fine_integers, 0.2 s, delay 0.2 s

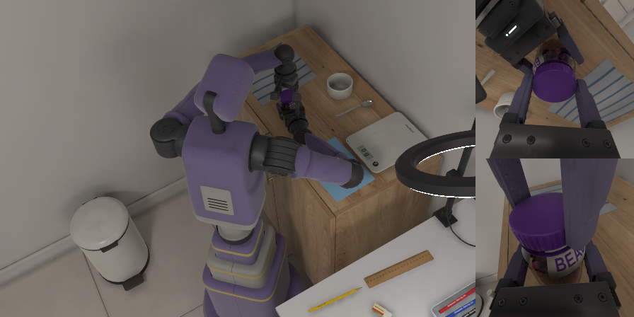R 426 -78 72, 86 49 -15, 50 -87 0, 58. L 418 -82 128, 0 0 -100, 24 97 0, 50. Camera -768 -455 1463, 54 27 -80, 29 -95 -13
42597,-7786,7249,-20821,-5635,-17939,5827,41790,-8158,12792,-3810,-31178,-1,4970

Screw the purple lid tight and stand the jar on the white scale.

42642,-7763,7381,-20738,-5551,-17941,4835,41761,-8152,12591,-16434,-26762,-2,4025
